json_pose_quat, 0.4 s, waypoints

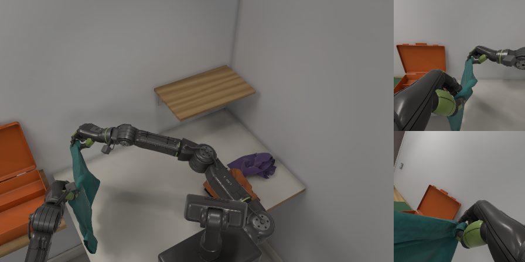R 650 199 397, 33 55 -77, 69 42 59, 0, tips 15 42 122, 16 57 124, 7 45 62, -10 43 56, -22 42 51. L 412 275 434, 23 -62 -75, -97 -22 -11, 0, tips 17 -43 122, 21 -59 125, 4 -57 125, -12 -53 122, -27 -54 109. Base. Camera -382 363 1429, 59 -41 -70, -54 -84 5
{"right": {"position": [0.650, 0.199, 0.397], "rotation": [0.026, 0.421, 0.841, 0.338], "gripper": 0.000, "thumb": [0.015, 0.042, 0.122], "index": [0.016, 0.057, 0.124], "middle": [0.007, 0.045, 0.062], "ring": [-0.010, 0.043, 0.056], "little": [-0.022, 0.042, 0.051]}, "left": {"position": [0.412, 0.275, 0.434], "rotation": [0.175, 0.720, -0.598, 0.306], "gripper": 0.000, "thumb": [0.017, -0.043, 0.122], "index": [0.021, -0.059, 0.125], "middle": [0.004, -0.057, 0.125], "ring": [-0.012, -0.053, 0.122], "little": [-0.027, -0.054, 0.109]}, "base": [0.000, 0.000, 0.000]}

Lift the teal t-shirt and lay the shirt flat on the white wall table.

{"right": {"position": [0.660, 0.252, 0.373], "rotation": [0.096, 0.366, 0.849, 0.368], "thumb": [0.017, 0.055, 0.116], "index": [0.019, 0.041, 0.118], "middle": [0.007, 0.045, 0.063], "ring": [-0.010, 0.042, 0.056], "little": [-0.021, 0.041, 0.051]}, "left": {"position": [0.409, 0.262, 0.410], "rotation": [0.154, 0.741, -0.583, 0.295], "thumb": [0.017, -0.055, 0.118], "index": [0.021, -0.048, 0.121], "middle": [0.004, -0.053, 0.123], "little": [-0.027, -0.055, 0.109]}, "base": [0.000, -0.001, 0.000]}
